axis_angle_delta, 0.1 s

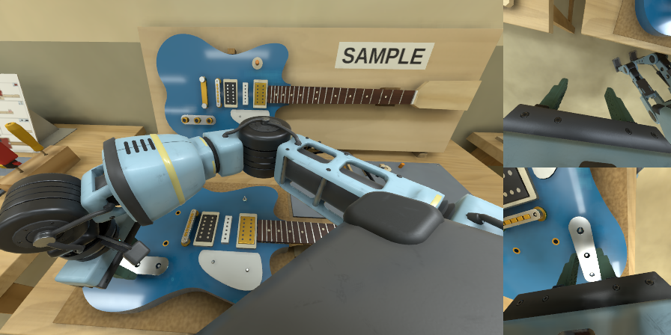R 406 107 914, 0 0 -100, -82 58 0, 33. L 354 400 1031, 0 0 -100, -59 -81 0, 70. Base. Head -32 45. Camera 187 -43 1302, 60 -37 -71, -53 -85 0

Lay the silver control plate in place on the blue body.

right position: 0.0 0.0 -1.0; rotation: 0.61 -0.79 0.00 0.1; gripper: 2.3
left position: 0.0 0.0 0.0; gripper: 6.9
base: 0.0 0.0 0.0
head: 0.2 0.0
